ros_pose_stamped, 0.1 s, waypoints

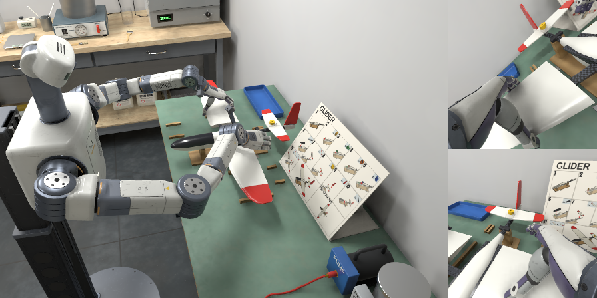R 655 209 104, -6 58 -82, 100 9 0, 96, tips 15 -28 114, 21 121 114, 4 122 115, -13 122 112, -28 117 92. L 579 469 94, 6 5 -100, -100 -6 -6, 96, tips 16 22 118, 21 -112 119, 4 -106 126, -13 -108 121, -28 -105 102. Base. Camera 373 -933 1000, 13 77 -62, 99 -16 -1
right_pose: {position: {x: 0.6551, y: 0.2089, z: 0.1044}, orientation: {x: -0.642, y: -0.704, z: -0.203, w: 0.226}}
right_gripper: {position: 0.0960}
right_thumb: {thumb_x: 0.0154, thumb_y: -0.0282, thumb_z: 0.1135}
right_index: {index_x: 0.0211, index_y: 0.1211, index_z: 0.1141}
right_middle: {middle_x: 0.0041, middle_y: 0.1224, middle_z: 0.1154}
right_ring: {ring_x: -0.0127, ring_y: 0.1225, ring_z: 0.1118}
right_little: {little_x: -0.0282, little_y: 0.1170, little_z: 0.0924}
left_pose: {position: {x: 0.5788, y: 0.4686, z: 0.0939}, orientation: {x: -0.729, y: 0.684, z: -0.007, w: 0.038}}
left_gripper: {position: 0.0960}
left_thumb: {thumb_x: 0.0156, thumb_y: 0.0216, thumb_z: 0.1177}
left_index: {index_x: 0.0212, index_y: -0.1121, index_z: 0.1195}
left_middle: {middle_x: 0.0041, middle_y: -0.1065, middle_z: 0.1256}
left_ring: {ring_x: -0.0125, ring_y: -0.1081, ring_z: 0.1213}
left_little: {little_x: -0.0277, little_y: -0.1046, little_z: 0.1020}
base: {forward: 0.0000, left: 0.0000, turn_left: 0.000}

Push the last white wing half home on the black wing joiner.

right_pose: {position: {x: 0.6556, y: 0.2086, z: 0.1020}, orientation: {x: -0.641, y: -0.706, z: -0.203, w: 0.219}}
right_thumb: {thumb_x: 0.0118, thumb_y: -0.0275, thumb_z: 0.1137}
right_index: {index_x: 0.0211, index_y: 0.1215, index_z: 0.1137}
right_middle: {middle_x: 0.0045, middle_y: 0.1221, middle_z: 0.1152}
right_ring: {ring_x: -0.0128, ring_y: 0.1225, ring_z: 0.1117}
right_little: {little_x: -0.0287, little_y: 0.1181, little_z: 0.0912}
left_pose: {position: {x: 0.5801, y: 0.4620, z: 0.0954}, orientation: {x: -0.730, y: 0.682, z: -0.003, w: 0.042}}
left_thumb: {thumb_x: 0.0121, thumb_y: 0.0149, thumb_z: 0.1198}
left_index: {index_x: 0.0212, index_y: -0.1091, index_z: 0.1212}
left_middle: {middle_x: 0.0039, middle_y: -0.0986, middle_z: 0.1262}
left_ring: {ring_x: -0.0119, ring_y: -0.1019, ring_z: 0.1230}
left_little: {little_x: -0.0276, little_y: -0.1049, little_z: 0.1023}
